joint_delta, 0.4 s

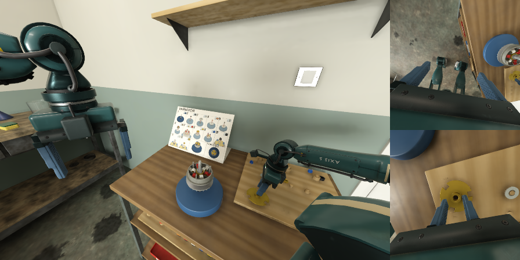R joints 84 105 -98 112 -85 68 -25, 311 -481 59, 14 16 -98, 52 -85 -6, 34. L joints 122 17 -93 87 -59 98 -108, 416 24 332, 0 0 -100, 0 -100 0, 110. Torso joints 314. Base. Head -30 25. Camera 109 -46 515, 79 -45 -42, -50 -87 0

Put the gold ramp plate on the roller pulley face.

R480498480520447451530500 B500500500 E500500
